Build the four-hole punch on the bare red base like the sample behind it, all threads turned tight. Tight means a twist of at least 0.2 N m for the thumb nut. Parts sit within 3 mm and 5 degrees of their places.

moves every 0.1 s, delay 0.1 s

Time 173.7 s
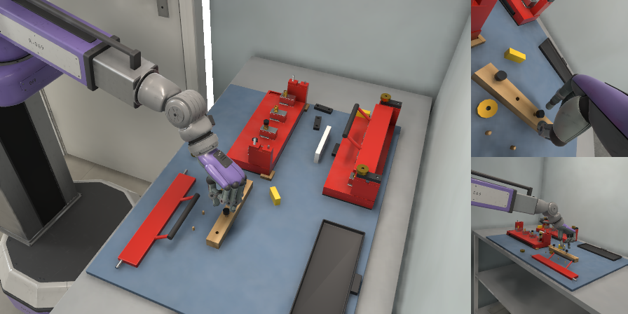C544 R496688406487596473590500456009t515527622i515567622m506537587r492531578l482532571e454634441

R500509500
R499504500
hold
hold
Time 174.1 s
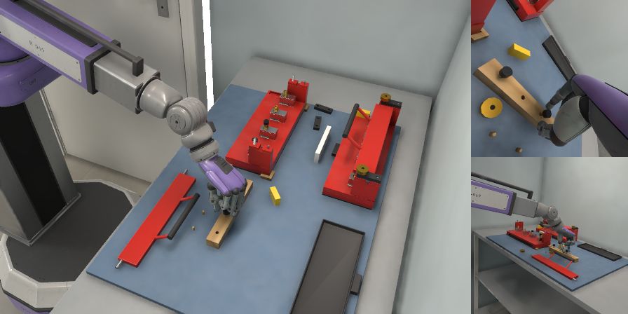C544 R496692406487595473590500456009t515527622i515567622m506537587r492531578l482532571e455638441

hold
R499499500500499500500t500503500i499501500
Rt500505500i499500500
hold
Rt500504500i500499500
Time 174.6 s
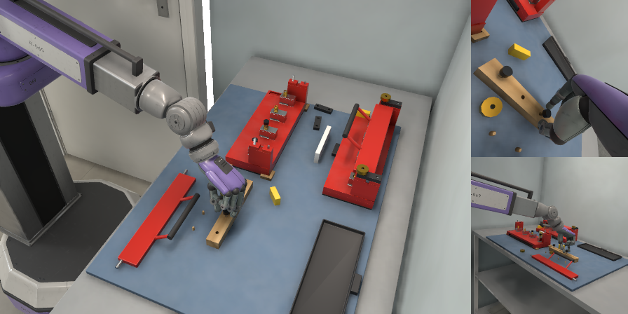C544 R496692406487596473590500457007t515530622i515567622m506537587r492531578l482532571e455637440

Rt500504500
Ri500499500
Rt500504500i500499500
Ri500499500
